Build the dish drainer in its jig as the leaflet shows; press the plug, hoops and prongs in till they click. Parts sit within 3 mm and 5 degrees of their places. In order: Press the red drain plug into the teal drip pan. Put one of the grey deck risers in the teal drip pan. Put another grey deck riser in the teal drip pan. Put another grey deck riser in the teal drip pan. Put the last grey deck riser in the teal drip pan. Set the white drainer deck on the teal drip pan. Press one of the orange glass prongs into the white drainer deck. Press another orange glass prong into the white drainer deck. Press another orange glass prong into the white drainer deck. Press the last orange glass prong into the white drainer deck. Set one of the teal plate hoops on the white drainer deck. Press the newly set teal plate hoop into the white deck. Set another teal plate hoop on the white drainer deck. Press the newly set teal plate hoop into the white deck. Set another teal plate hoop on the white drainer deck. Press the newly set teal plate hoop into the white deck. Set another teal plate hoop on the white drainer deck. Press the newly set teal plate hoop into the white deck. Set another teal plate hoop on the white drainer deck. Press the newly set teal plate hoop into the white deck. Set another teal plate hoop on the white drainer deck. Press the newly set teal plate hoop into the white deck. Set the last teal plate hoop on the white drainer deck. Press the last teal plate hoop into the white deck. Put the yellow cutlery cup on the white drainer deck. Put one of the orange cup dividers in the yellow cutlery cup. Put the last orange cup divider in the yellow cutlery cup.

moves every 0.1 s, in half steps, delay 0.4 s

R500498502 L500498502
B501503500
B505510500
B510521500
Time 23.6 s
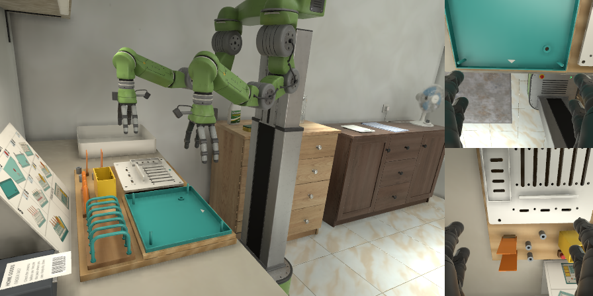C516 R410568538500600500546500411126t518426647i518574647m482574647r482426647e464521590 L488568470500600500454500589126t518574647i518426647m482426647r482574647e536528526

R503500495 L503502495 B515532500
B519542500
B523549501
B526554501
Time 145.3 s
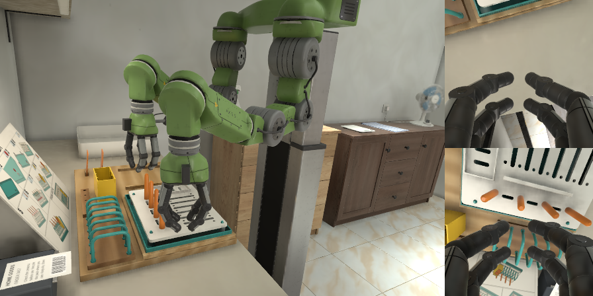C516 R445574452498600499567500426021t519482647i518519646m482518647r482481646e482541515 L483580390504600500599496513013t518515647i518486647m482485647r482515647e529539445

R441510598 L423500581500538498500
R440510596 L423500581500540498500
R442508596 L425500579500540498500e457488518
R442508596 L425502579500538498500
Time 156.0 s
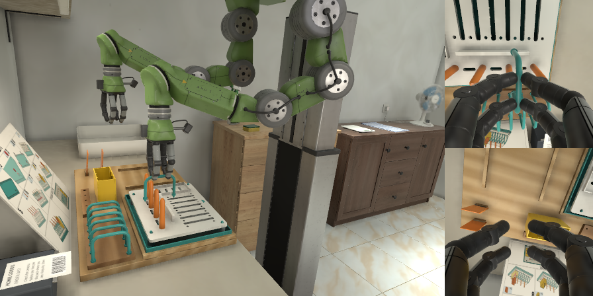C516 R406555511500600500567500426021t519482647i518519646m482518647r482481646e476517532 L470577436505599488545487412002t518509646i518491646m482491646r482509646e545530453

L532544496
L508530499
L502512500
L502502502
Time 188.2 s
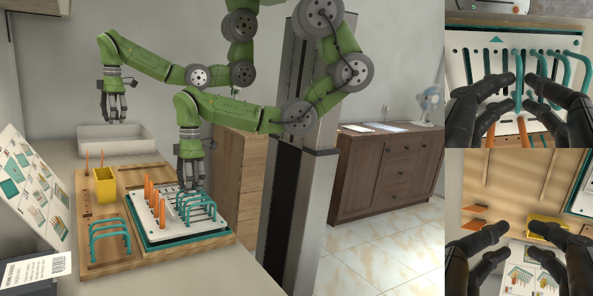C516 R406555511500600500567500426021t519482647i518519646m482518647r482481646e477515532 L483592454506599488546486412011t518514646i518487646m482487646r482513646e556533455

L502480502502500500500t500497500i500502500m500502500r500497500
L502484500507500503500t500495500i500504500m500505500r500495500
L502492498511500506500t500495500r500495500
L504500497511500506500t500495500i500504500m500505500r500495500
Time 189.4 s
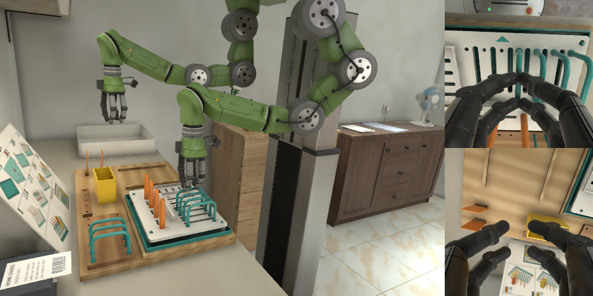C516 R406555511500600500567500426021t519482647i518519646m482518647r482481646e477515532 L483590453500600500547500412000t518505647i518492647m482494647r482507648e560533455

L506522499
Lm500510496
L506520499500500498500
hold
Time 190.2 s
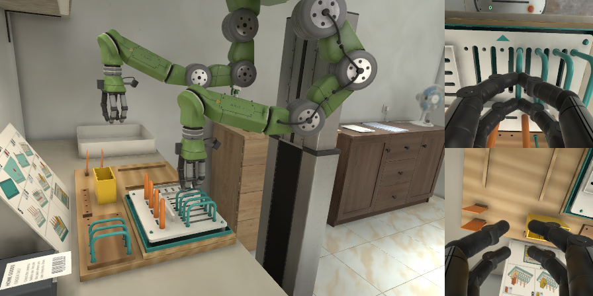C516 R406555511500600500567500426021t519482647i518519646m482518647r482481646e477516532 L482590453499600500546501411000t518504646i518493646m482494646r482505646e560534455

L522436463t500493497i500509496m500510496r500490496
L534474443i500511495m500512495r500489495
L541518434t500491496i500512494m500513494r500487494
L529544450t500490496i500514494m500515493r500485493
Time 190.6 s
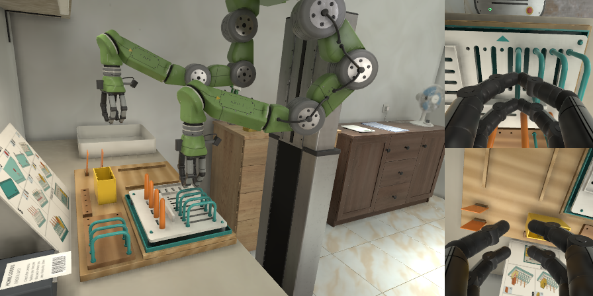C516 R406556511500600500567500426021t519482647i518519646m482518647r482481646e477516532 L483584452500600500546500411000t518504646i518493646m482494646r482504646e560531455

L512548475t500490495i500515493m500516492r500484492
L503538493t500492496i500512495m500513494r500487494
L502524500t500498499i500504498m500505498r500495498
L502516502
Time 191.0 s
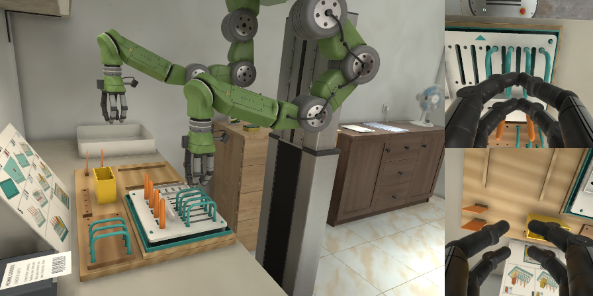C516 R406555511500600500567500426021t519482647i518519646m482518647r482481646e477515532 L490585441500600501547501412000t518504646i518493646m482494647r482505647e565532456

L504514501t500495497i500508496m500509496r500492496
L504520501
L504526501m500509496r500491496
hold
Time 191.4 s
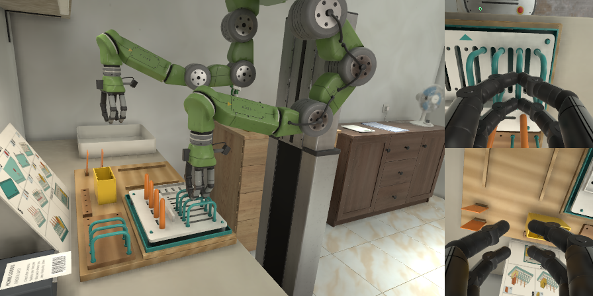C516 R406555511500600500567500426021t519482647i518519646m482518647r482481646e477515532 L490590440500600500546500411000t518504647i518492647m482494647r482505647e565534457

Lt500494498m500510496
hold
L504524501
hold
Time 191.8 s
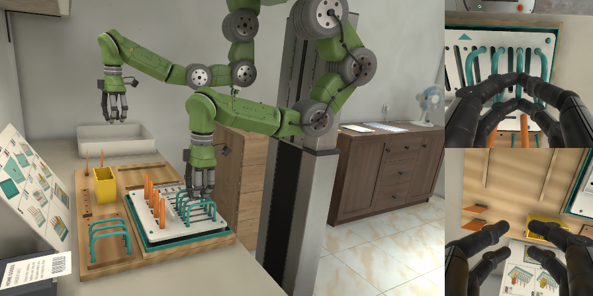C516 R407555511500600500567500426021t519482647i518519646m482518647r482481646e477515532 L490591440499600499546500411000t518504646i518492646m482494646r482505646e565534457

hold
L504498501
L502470500
L486438492i500509497
L467420484498500498500
L440446474495500497500t500499499i500505498m500505498r500496498
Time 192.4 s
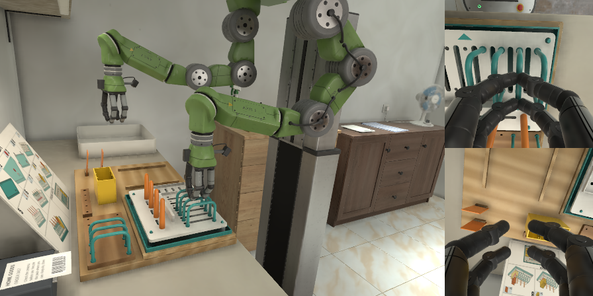C516 R407555511500600500567500426021t519482647i518519646m482518647r482481646e477516532 L490590440499600500546500411000t518504646i518492646m482494646r482505646e565534457

L418482464493500497500t500506500i500498499m500497499r500504499
L403504457493500497500t500510500i500493500m500492500r500509500
L398512454493500497500t500509500m500491500r500509500
L400516453493500497500
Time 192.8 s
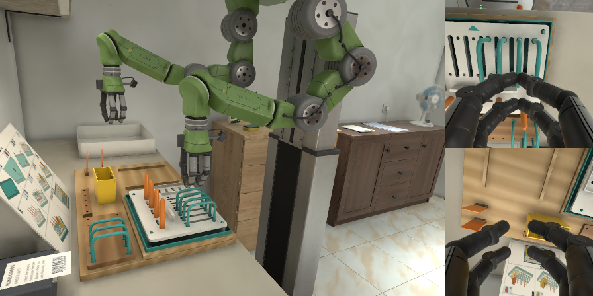C516 R406555511500600500567500426021t519482647i518519646m482518647r482481646e477515532 L483578436501600498546498411000t518504646i518492647m482494647r482505647e556529455

L402516455492500499500m500497500
L403514457492502499500i500499500
L405514458492502499500
L409520460492500501500
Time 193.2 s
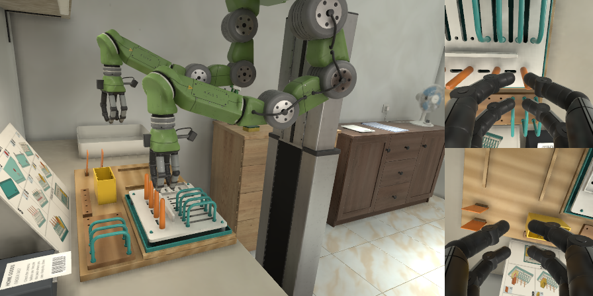C516 R406555511500600500567500426021t519482647i518519646m482518647r482481646e477515532 L462580427505600494546493412012t518514646i518486647m482486646r482514646e534528449

L420530464494500501500
L451538476
L480540489
L500528498
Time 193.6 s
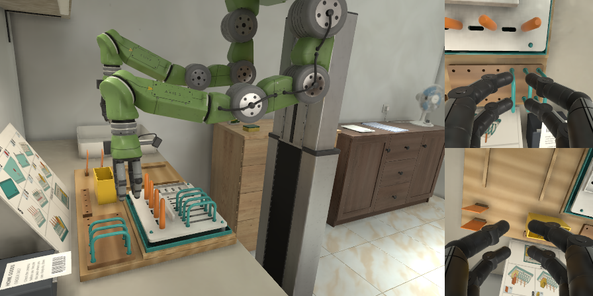C516 R406555511500600500567500426021t519482647i518519646m482518647r482481646e477516532 L442584418507599490546488412014t518515646i518485647m482485646r482515647e513523443

L504510499
L504502501498500502500
hold
L502502500
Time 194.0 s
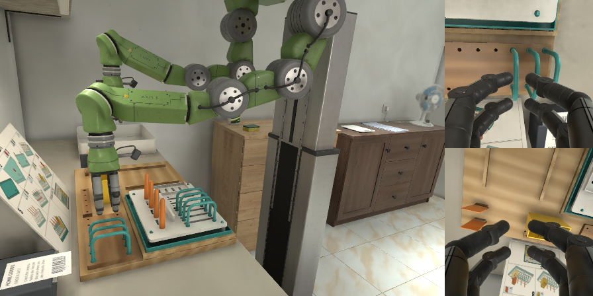C516 R406556511500600500567500426021t519482647i518519646m482518647r482481646e477516532 L435591415508599489545486412014t518515646i518485647m482485646r482515647e506521441

L500514498
L500526498
L502530500
L504526501t500498500i500503500m500502500r500497500
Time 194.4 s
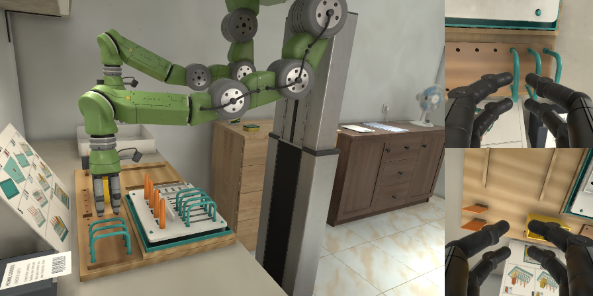C516 R406555511500600500567500426021t519482647i518519646m482518647r482481646e477515532 L436592415507599488545486412014t518515646i518485647m482485646r482515647e506522442

L504516501t500496500i500505500m500504500r500495500
L502508502i500505500m500504500r500495500
Lt500496500i500505500m500504500r500495500
L502502500t500496500i500505500m500504500r500495500
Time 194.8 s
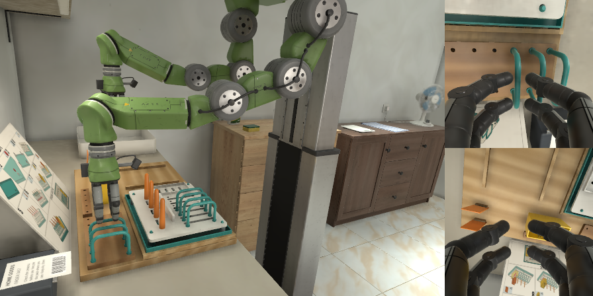C516 R406555511500600500567500426021t519482647i518519646m482518647r482481646e477515532 L435598414507599488545486412013t518514646i518485647m482485646r482515647e505523441

Lt500501500i500500499m500502500r500500499
Lt500497499i500507497m500506498r500493497
Lt500492496i500513494m500512494r500487494
L502496500t500488495i500517492m500516492r500482492
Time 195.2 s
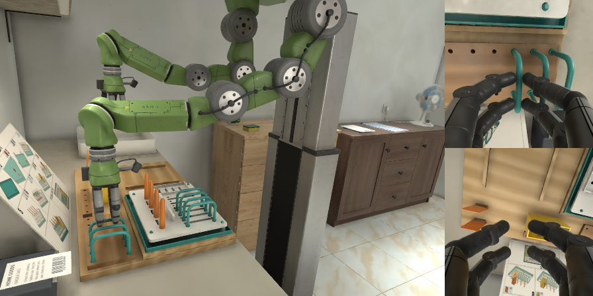C516 R406555511500600500567500426021t519482647i518519646m482518647r482481646e477515532 L435599415507599488545486412005t518510647i518490647m482489647r482510647e505524441

L504472499t500489495r500483492
L502442500
L502414502
L505396503500502500500e502476502
L512388510e505476503
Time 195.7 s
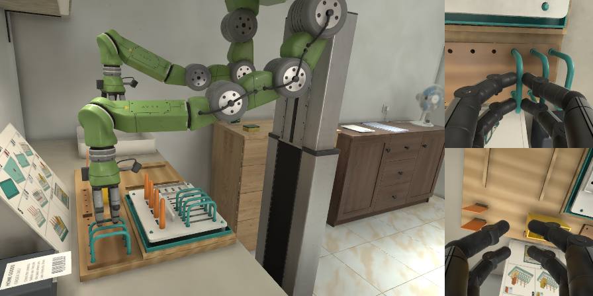C516 R406556511500600500567500426021t519482647i518519646m482518647r482481646e477515532 L435597414507599488545486412003t518510646i518491646m482491646r482509646e505523441

Re493510497 L522392520
L542416541
L560444560
L575472576
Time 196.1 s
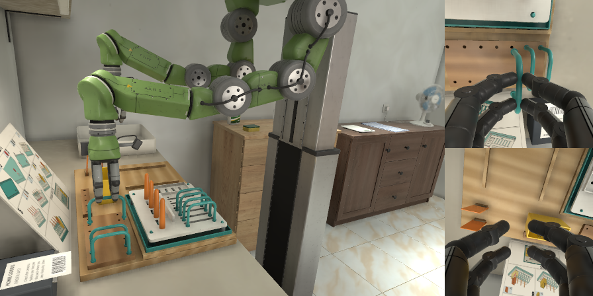C516 R406555511500600500567500426021t519482647i518519646m482518647r482481646e477515532 L436577415505599488545486412003t518510646i518491646m482491646r482509646e508520442

L580492581502498498500
L582504583
L580506581
L580508581
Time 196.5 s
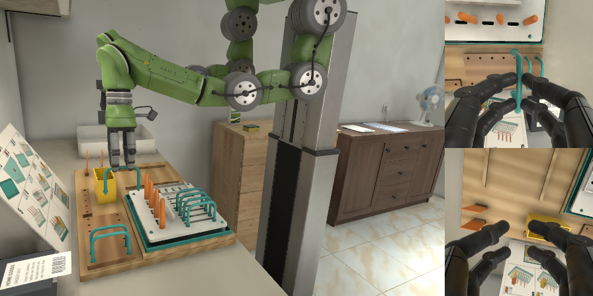C516 R406555511500600500567500426021t519482647i518519646m482518647r482481646e477517532 L447564427505599487545486412003t518510646i518491646m482491646r482509646e518518448

L580512581
L578526579
L570544573e563520509
L555568555
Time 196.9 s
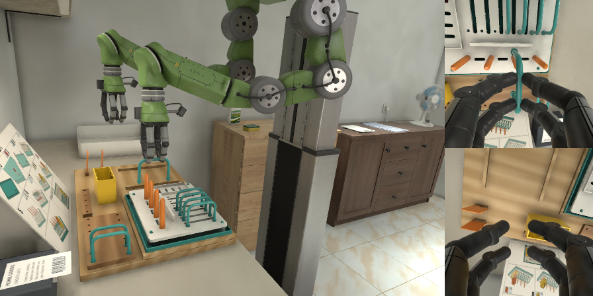C516 R406555511500600500567500426021t519482647i518519646m482518647r482481646e477517532 L463565444505599487546486412003t518510646i518491646m482491646r482509646e535520454

L537584536
L519576517
L509558506
L502530502
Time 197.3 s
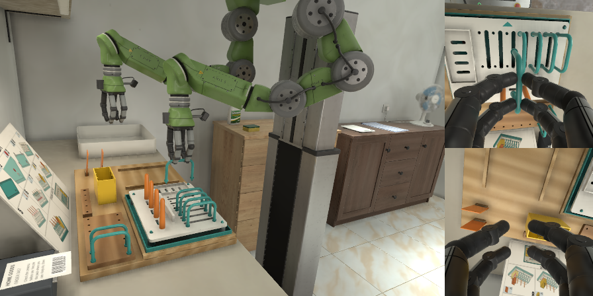C516 R406555511500600500567500426021t519482647i518519646m482518647r482481646e477517532 L477574458506599487546486412003t518510646i518491646m482491646r482509646e549524456

hold
hold
hold
hold
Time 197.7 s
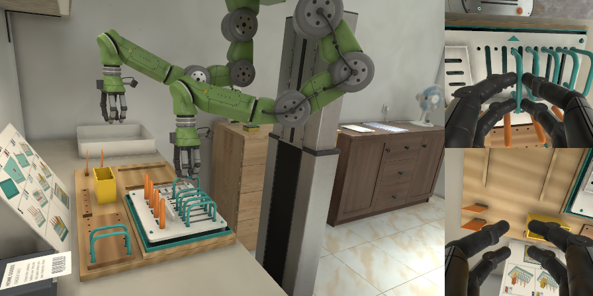C516 R406555511500600500567500426021t519482647i518519646m482518647r482481646e476517532 L479586460507599488546486412003t518510646i518491646m482491646r482509646e551528456

L502512502500498500500
L502524502498498500500
L502526502
L502520500
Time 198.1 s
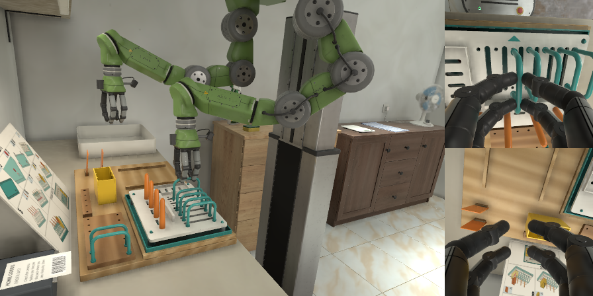C516 R406555511500600500567500426021t519482647i518519646m482518647r482481646e477517532 L479587460506599488545486412003t518510646i518491646m482491646r482509646e551529456

L504512501
L504504499
hold
hold
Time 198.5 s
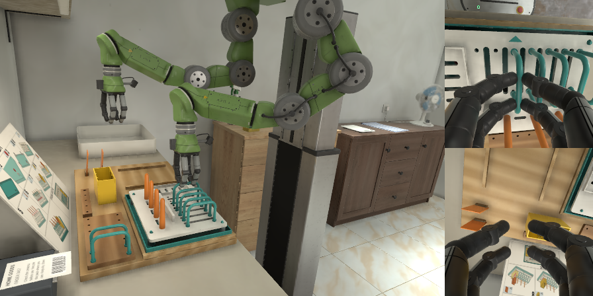C516 R406555511500600500567500426021t519482647i518519646m482518647r482481646e477517532 L479591461507599487546486412003t518510646i518491646m482491646r482509646e551530456

Lt500492496i500512495m500511495r500488495
Lt500497499i500504499m500504499r500496499
L502498502t500501500i500499500m500499500r500501500
Lt500501500i500499500m500499500r500501500
L502500500t500502500i500498500m500498500r500502500
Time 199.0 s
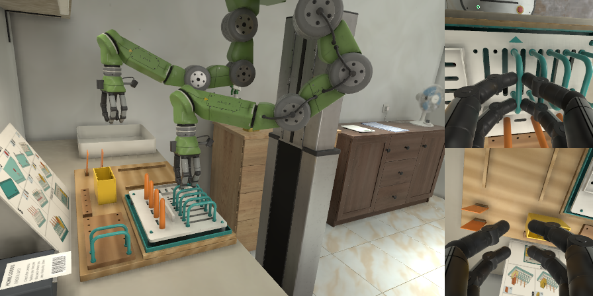C516 R406555511500600500567500426021t519482647i518519646m482518647r482481646e477517532 L479592461506599487546486412003t518510646i518491646m482490646r482509646e551530456

Lt500502500i500498500m500498500r500502500
Lt500503500i500497500m500497500r500503500
Lt500502500
Li500498500r500502500
Li500498500m500499500
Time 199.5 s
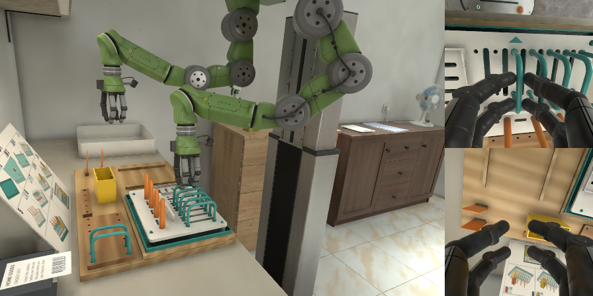C516 R406555511500600500567500426021t519482647i518519646m482518647r482481646e477517532 L479592461506599487546486412008t518512646i518488647m482488646r482512647e551530456

L502496500t500501500m500499500r500501500
L502486502
L502478502t500498500i500503500m500502500r500497500
L502484502505500503500t500495500i500505500m500505500r500495500
L504494499511500506500i500505500r500495500
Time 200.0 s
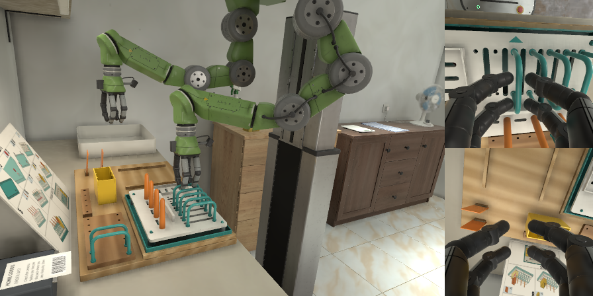C516 R406555511500600500567500426021t519482647i518519646m482518647r482481646e477517532 L479592461506599487546486412013t518514646i518485647m482486646r482514647e551530456

L504500497516498507500t500495500i500505500m500505500r500494500
L503500495514500508500t500496500i500505500m500505500r500494500
L503500495511500506500t500496500i500506500m500505500r500494500
L504500497509500504500i500503499m500503500r500498499
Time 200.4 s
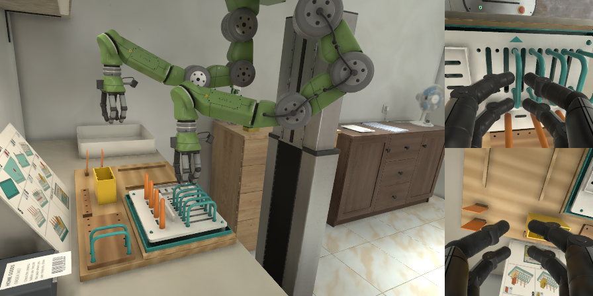C516 R406555511500600500567500426021t519482647i518519646m482518647r482481646e477517532 L479589461504599491546490412006t518511646i518489647m482489647r482511647e553530456

L504508499t500494497i500510495m500510495r500490495
L502516500t500485492i500522488m500522488r500478487
L502522500t500484491i500524486m500524486r500475486
L504526499i500523487
